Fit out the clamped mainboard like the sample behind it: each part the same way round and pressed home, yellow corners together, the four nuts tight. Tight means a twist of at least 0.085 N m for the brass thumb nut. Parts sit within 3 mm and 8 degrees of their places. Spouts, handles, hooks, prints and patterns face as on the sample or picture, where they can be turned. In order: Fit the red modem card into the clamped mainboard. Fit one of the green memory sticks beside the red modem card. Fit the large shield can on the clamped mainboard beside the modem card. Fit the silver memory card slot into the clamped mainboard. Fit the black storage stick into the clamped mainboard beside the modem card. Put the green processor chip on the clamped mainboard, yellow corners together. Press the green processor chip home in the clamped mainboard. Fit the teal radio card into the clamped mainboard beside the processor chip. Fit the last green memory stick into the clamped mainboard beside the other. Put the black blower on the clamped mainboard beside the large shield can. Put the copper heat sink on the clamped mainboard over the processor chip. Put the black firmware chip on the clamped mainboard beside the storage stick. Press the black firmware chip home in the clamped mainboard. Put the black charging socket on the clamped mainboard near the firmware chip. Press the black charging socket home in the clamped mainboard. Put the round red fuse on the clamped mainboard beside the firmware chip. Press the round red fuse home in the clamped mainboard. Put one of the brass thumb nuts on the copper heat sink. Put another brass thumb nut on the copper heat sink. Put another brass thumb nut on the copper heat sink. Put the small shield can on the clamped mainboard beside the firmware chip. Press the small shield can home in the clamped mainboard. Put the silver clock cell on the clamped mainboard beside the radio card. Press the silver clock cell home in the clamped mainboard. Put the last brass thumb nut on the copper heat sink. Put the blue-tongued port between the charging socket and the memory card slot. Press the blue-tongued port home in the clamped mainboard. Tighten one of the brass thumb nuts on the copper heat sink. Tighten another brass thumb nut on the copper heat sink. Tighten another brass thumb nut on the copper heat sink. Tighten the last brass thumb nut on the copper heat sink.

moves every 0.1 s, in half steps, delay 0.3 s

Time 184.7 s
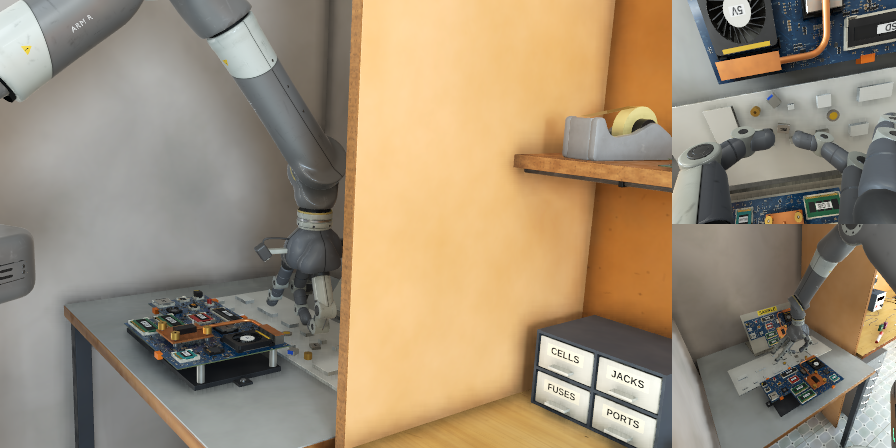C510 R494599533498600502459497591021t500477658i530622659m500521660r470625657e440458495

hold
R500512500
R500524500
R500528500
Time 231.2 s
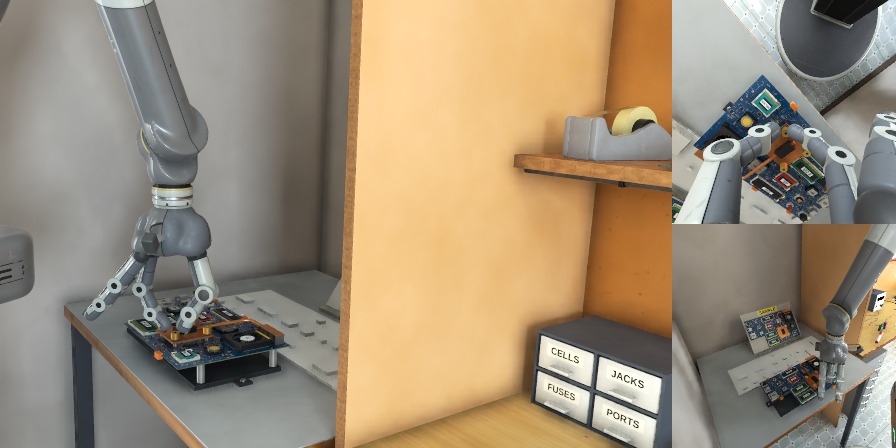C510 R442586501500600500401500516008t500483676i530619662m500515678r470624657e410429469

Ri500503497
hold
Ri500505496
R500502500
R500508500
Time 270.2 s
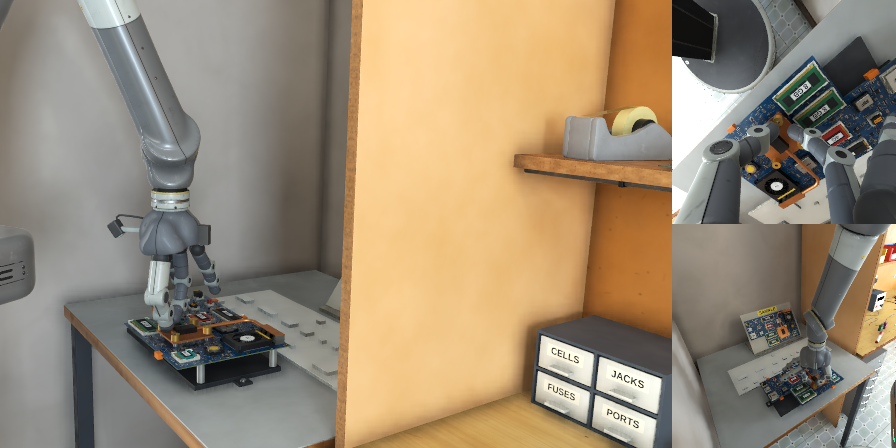C510 R436589517500600500516500599012t500479677i530625657m500514678r470624657e395434493

R555498481t500501500e526506505
R553500513m500498499
R523506531m500492497
R475500531
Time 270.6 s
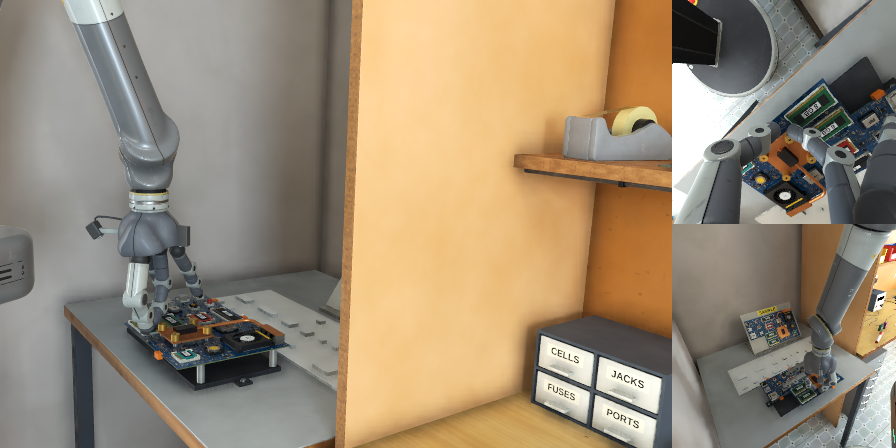C510 R430590513499600500516500599010t500483676i530625657m500517679r470624657e394432490

R441498517m500499500
R445502493t500505498
R481504471t500505498
R529500466t500502499
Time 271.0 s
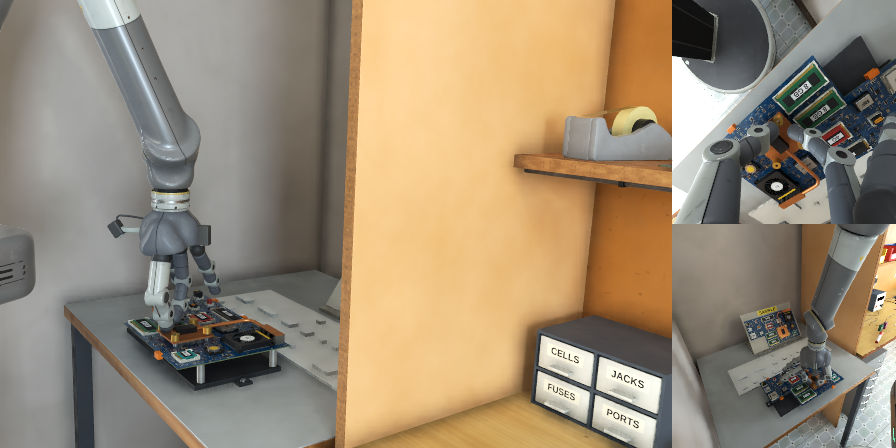C510 R436589517500600500516500599012t500479677i530625657m500514678r470624657e395434493

R557498482
R551500514
R521506530m500493498
R475500531m500497499
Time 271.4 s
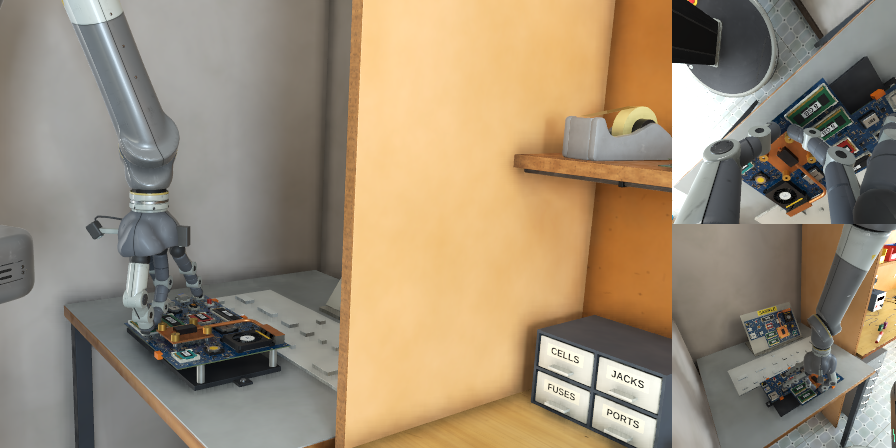C510 R432589514500600501515499599014t500483676i530625657m500520680r470624657e395432490

R441498517
R445502493
R481504471t500505499
R527500465t500502500
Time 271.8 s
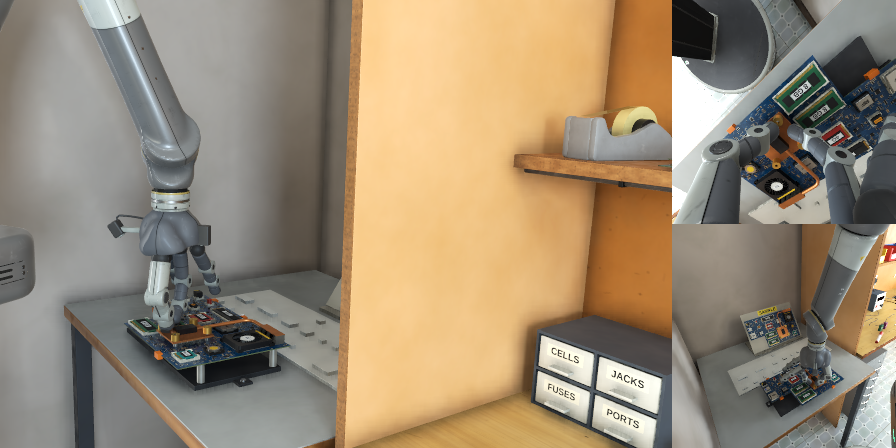C510 R436589517500600500516500599011t500480677i530625657m500514678r470624657e395434493

R555498481
R552500512t500499500
R524506530t500499500
R475502531e474506521
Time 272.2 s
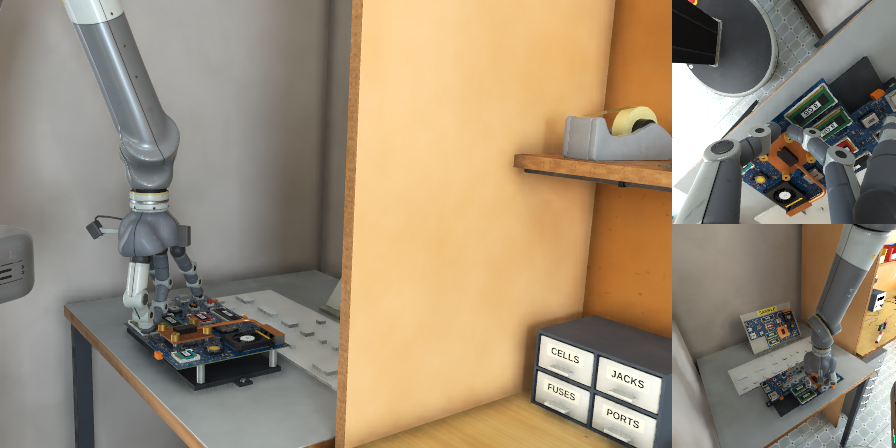C510 R430590513499600500516500599010t500484676i530625657m500517678r470624657e394432490

R442498520e460496507
R449502512t500504499e472496499
R482504510t500505499e491500499
Rt500502499e499500497
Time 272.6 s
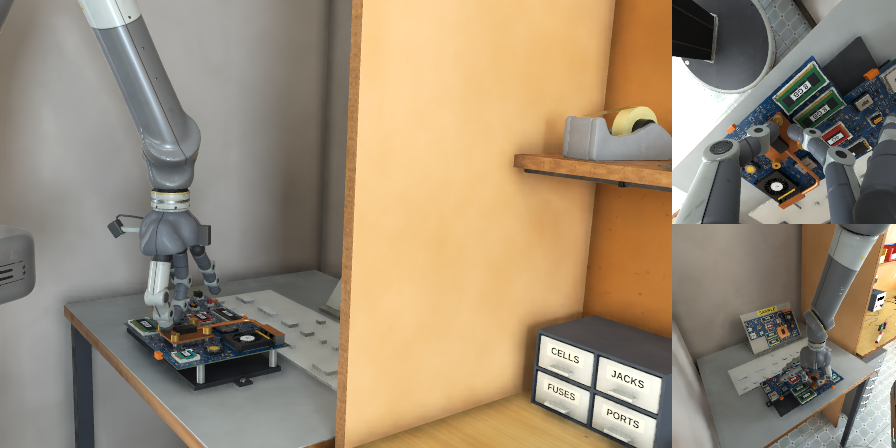C510 R436589517500600500516500599012t500480677i530625657m500514678r470624657e395434493

Rt500501500
Rm500501500
hold
R499500487
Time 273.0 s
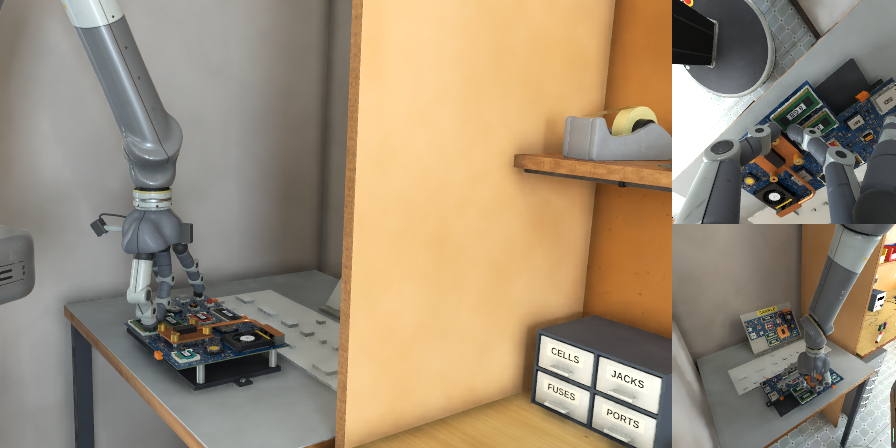C510 R429590519500600500516500599008t500483676i530625657m500514678r470624657e391433493

R495500468
R511500462
R546500473
R555500500
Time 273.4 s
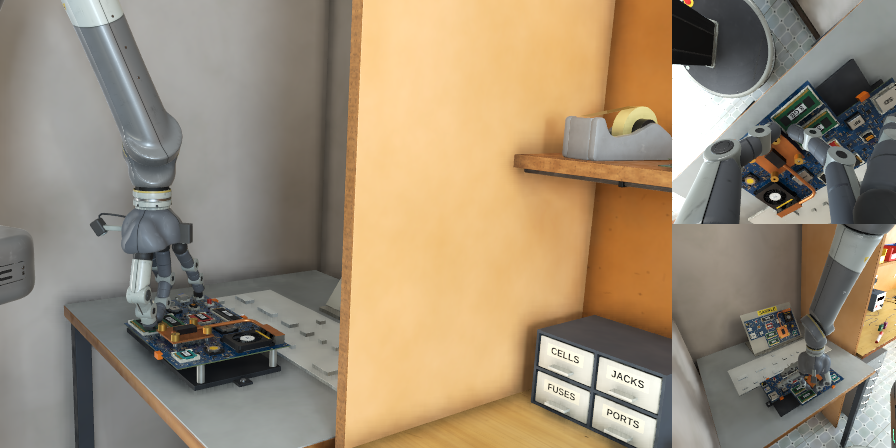C510 R429590518500600500516500599008t500483676i530625657m500515678r470624657e391433493

R542504523m500494499
R499504535
R453500529m500498500
R441500502
